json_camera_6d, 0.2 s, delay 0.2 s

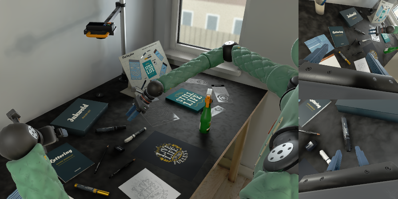R -108 92 1456, -67 71 21, -25 -49 84, 40. L -322 129 846, -5 14 99, 93 -37 10, 110. Base. Camera 882, 1 -87 -50
{"right": {"position": [-0.108, 0.092, 1.456], "rotation": [-0.700, -0.507, -0.503, -0.250, -0.487, 0.837], "gripper": 0.040}, "left": {"position": [-0.322, 0.129, 0.846], "rotation": [-0.375, -0.920, 0.116, 0.926, -0.366, 0.097], "gripper": 0.110}, "base": [0.000, 0.000, 0.000]}

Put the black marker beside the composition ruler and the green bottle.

{"right": {"position": [-0.146, 0.118, 1.442], "rotation": [-0.713, -0.544, -0.443, -0.154, -0.495, 0.855], "gripper": 0.040}, "left": {"position": [-0.322, 0.129, 0.846], "rotation": [-0.375, -0.920, 0.118, 0.926, -0.365, 0.098], "gripper": 0.110}, "base": [0.000, 0.000, -0.001]}
